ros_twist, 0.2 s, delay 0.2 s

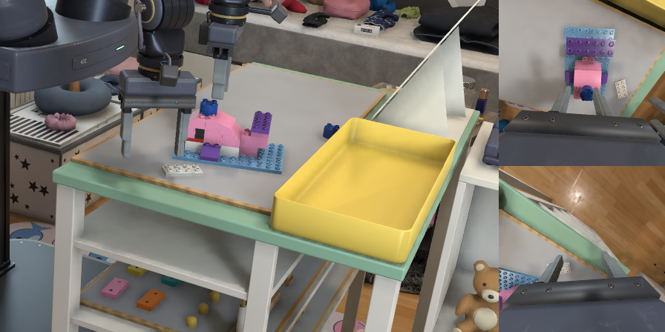R 473 -364 75, 0 0 -100, -76 -65 0, 74. L 486 -142 124, 1 0 -100, 25 -97 0, 43. Base. Camera 1007 -1461 545, -30 88 -37, 92 36 12

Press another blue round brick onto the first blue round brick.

right_twist: {linear: {x: 0.000, y: 0.000, z: 0.000}, angular: {x: 0.00, y: 0.00, z: 0.00}}
right_gripper: {position: 0.074}
left_twist: {linear: {x: 0.152, y: 0.213, z: -0.034}, angular: {x: 0.00, y: 0.00, z: -0.22}}
left_gripper: {position: 0.043}
cmd_vel: {linear: {x: 0.000, y: 0.000}, angular: {z: 0.00}}
